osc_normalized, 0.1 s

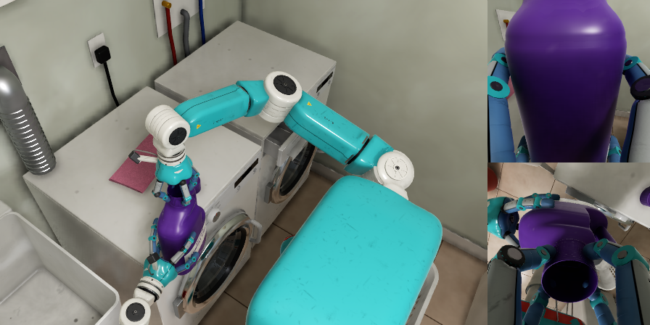R 430 28 1167, -2 1 -100, -34 -94 0, 44, tips 0 -27 123, 29 0 123, 0 31 123, -29 0 123. L 415 68 1022, 26 -97 0, -69 -19 70, 120, tips 0 64 123, 72 0 123, 0 -69 123, -71 0 123. Camera -22 452 1983, 35 -55 -76, -82 -57 4

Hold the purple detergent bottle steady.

[0.000, 0.000, 0.000, 0.000, 0.000, 0.000, 0.53, 0.000, 0.000, 0.000, 0.000, 0.000, 0.000, 0.000, 0.000, 0.000, 0.000, 0.000, 0.000, 0.000, 0.000, 0.000, 0.000, 0.000, 0.000, -0.85, 0.000, 0.000, 0.000, -0.021, 0.000, 0.006, 0.000, 0.024, 0.004, 0.028, 0.000, 0.003]
